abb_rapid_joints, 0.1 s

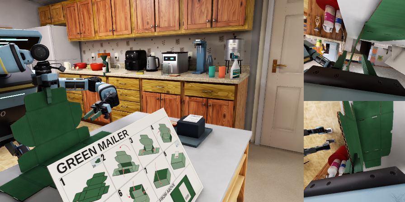R joints 148 2 -92 61 -68 101 143, 556 9 252, 0 0 -100, 99 12 0, 2. L joints 115 61 -93 88 -16 58 -95, 556 217 108, 5 -96 -26, 100 4 3, 45. Torso joints 315. Base. Camera 1443 -475 469, -55 80 -25, 83 56 -3
T_ROB_R: MoveAbsJ [148.3,2.3,-92.0,60.5,-67.7,101.4,143.3], vmax, fine, tool0;
T_ROB_R: g_MoveTo 2.1;
T_ROB_L: MoveAbsJ [114.5,61.2,-92.5,88.0,-15.5,58.4,-94.6], vmax, fine, tool0;
T_ROB_L: g_MoveTo 44.5;
Set_torso [314.6];
Set_base [0.0,0.0,0.0];

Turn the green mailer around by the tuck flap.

T_ROB_R: MoveAbsJ [147.4,2.4,-90.5,60.1,-69.0,102.5,127.9], vmax, fine, tool0;
T_ROB_R: g_MoveTo 1.1;
T_ROB_L: MoveAbsJ [114.8,62.9,-91.6,85.6,-15.6,62.7,-94.6], vmax, fine, tool0;
Set_base [0.0,-0.1,0.0];
